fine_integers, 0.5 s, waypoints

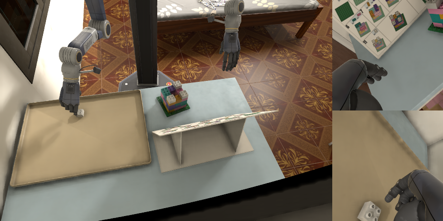R 543 -284 57, 2 -21 -98, 100 7 0, 23, tips 15 21 124, 15 73 126, 6 44 74, -10 40 66, -21 39 60. L 303 411 132, 0 0 -100, -100 0 0, 96, tips 15 12 123, 21 -106 124, 4 -106 125, -12 -107 122, -28 -104 102. Base. Camera 1063 81 836, -55 4 -84, 2 100 4
54297,-28406,5673,20256,21826,-2128,2269,1502,2061,12424,1488,7310,12573,638,4350,7441,-1006,3978,6585,-2117,3878,5989,30310,41077,13216,22219,-22187,-57,9600,1502,1222,12300,2108,-10596,12412,381,-10633,12534,-1247,-10688,12155,-2814,-10437,10222,0,0,0

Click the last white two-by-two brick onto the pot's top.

54290,-28378,2660,20251,21821,-2133,2238,1496,2061,12451,1478,7295,12572,633,4317,7422,-1016,4046,6508,-2089,3867,5998,30325,41065,13212,22223,-22193,-73,9600,1502,1200,12308,2112,-10567,12423,384,-10616,12537,-1256,-10690,12154,-2815,-10437,10222,-4,-5,-2
